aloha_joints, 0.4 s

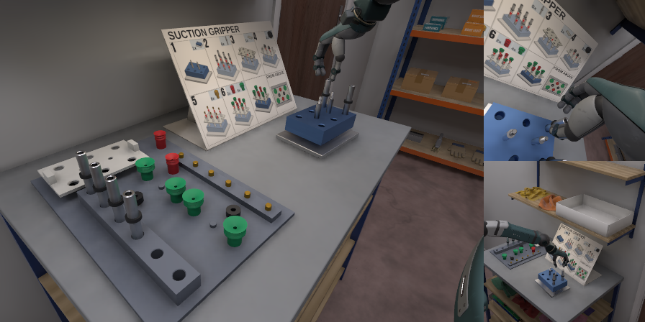R joints 22 12 102 29 0, 586 -194 173, 0 0 -100, 93 -37 0, 33, tips 15 23 125, 24 70 125, 7 70 126. Torso joints 480. Base. Camera 224 507 365, 57 -62 -54, -71 -70 5
[0.380, 0.207, 1.774, 0.511, -0.003, 0.34, 0.015, 0.023, 0.125, 0.024, 0.070, 0.125, 0.007, 0.070, 0.126, 0.480, 0.000, 0.000, 0.000]

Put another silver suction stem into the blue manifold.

[0.212, 0.121, 1.891, 0.486, 0.003, 0.34, 0.015, 0.022, 0.125, 0.024, 0.070, 0.125, 0.007, 0.070, 0.126, 0.480, 0.000, 0.000, 0.000]
